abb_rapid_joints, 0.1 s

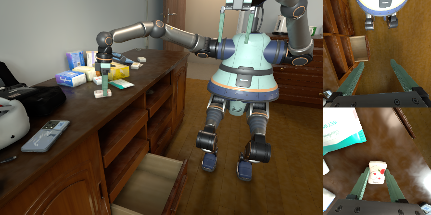R joints -54 132 18 43 135 -75 24, 497 -597 743, 9 -8 -99, 74 67 1, 44. L joints 141 -18 -117 32 151 -111 50, 404 -72 988, 0 0 -100, 0 100 0, 80. Torso joints 66. Camera 1220 -39 1093, -84 -32 -44, -36 93 0
T_ROB_R: MoveAbsJ [-53.8,131.7,17.9,42.9,135.2,-75.2,24.2], vmax, fine, tool0;
T_ROB_R: g_MoveTo 43.7;
T_ROB_L: MoveAbsJ [140.7,-18.4,-116.6,32.1,150.7,-110.7,50.2], vmax, fine, tool0;
T_ROB_L: g_MoveTo 80.0;
Set_torso [65.6];

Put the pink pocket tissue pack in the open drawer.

T_ROB_R: MoveAbsJ [-53.6,131.8,18.0,42.7,135.2,-75.5,24.1], vmax, fine, tool0;
T_ROB_R: g_MoveTo 43.0;
